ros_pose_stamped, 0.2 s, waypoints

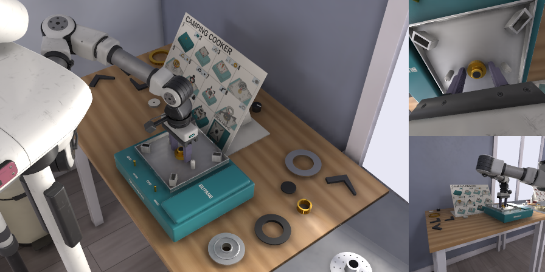R 563 -134 89, 0 0 -100, 31 95 0, 52. Base. Camera -202 -727 1089, 60 40 -70, 55 -83 -1
pose: {position: {x: 0.5629, y: -0.1336, z: 0.0891}, orientation: {x: -0.157, y: -0.988, z: 0.001, w: 0.000}}
gripper: {position: 0.0519}
base: {forward: 0.0000, left: 0.0000, turn_left: 0.000}

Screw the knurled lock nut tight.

pose: {position: {x: 0.5626, y: -0.1338, z: 0.0896}, orientation: {x: 0.069, y: -0.998, z: 0.001, w: 0.000}}
base: {forward: 0.0002, left: 0.0000, turn_left: 0.000}
